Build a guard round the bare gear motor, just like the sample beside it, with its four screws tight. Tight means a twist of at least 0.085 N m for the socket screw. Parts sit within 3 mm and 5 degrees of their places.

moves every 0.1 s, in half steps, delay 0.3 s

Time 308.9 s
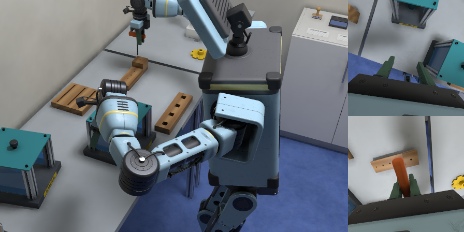C539 R466793755502600498538501592017e536738726 L441766548470595507524501597061e481727472

R500514500
hold
hold
hold
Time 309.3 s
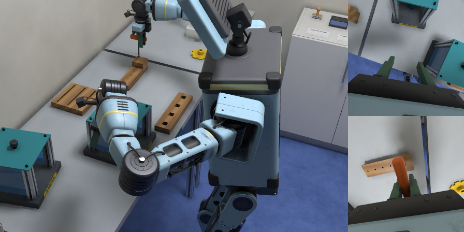C539 R467799758502600499537500593017e535741726 L441766548470595507524501597061e481727472

R500502497
R502504496
R505504497
R506504498
R504506499
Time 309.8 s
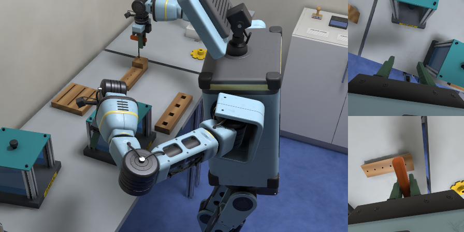C539 R467800758502600499537500593017e536741726 L441766548470595507524501597061e481727472

R502508499
R502510499
R502510499
R500508500
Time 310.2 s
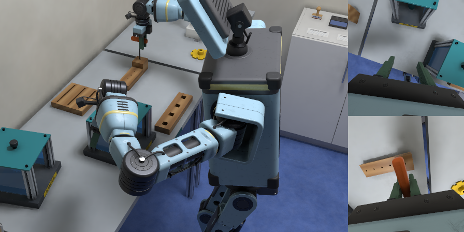C539 R468801757502600499538500593017e537741726 L441766548470595507524501597061e481727472

R500506500
hold
hold
hold
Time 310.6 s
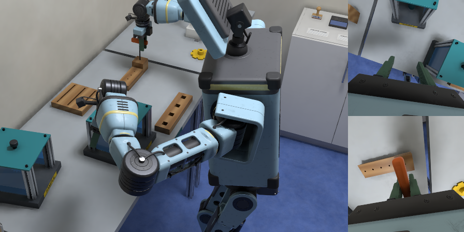C539 R468803757502600499538500593017e537742726 L441766548470595507524501597061e481727472

R498504501
R498508501
R500516500
R502522499
R502528499
